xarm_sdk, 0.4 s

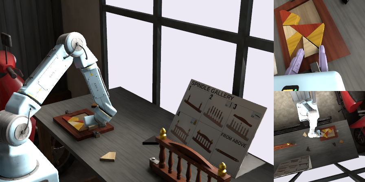R 510 176 45, 16 73 -66, 98 -21 0, 44. Base. Camera -257 -1257 842, 54 76 -36, 82 -58 -1
arm.set_servo_cartesian([510.2, 176.3, 44.7, -180.0, -48.7, 77.6])
arm.set_gripper_position(514)
base.move(0.0, 0.0, 0.0)

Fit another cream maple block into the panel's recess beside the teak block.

arm.set_servo_cartesian([508.8, 180.4, 43.3, -180.1, -48.6, 77.6])
arm.set_gripper_position(437)
base.move(0.0, 0.1, 0.0)
